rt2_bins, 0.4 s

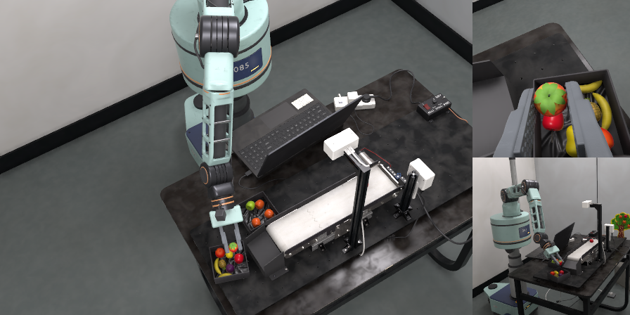R 732 -366 85, 79 -25 -56, -30 -95 0, 25. Camera 1394 -576 1460, -55 22 -80, 49 87 -10

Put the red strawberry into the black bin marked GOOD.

0 128 127 127 129 128 128 254
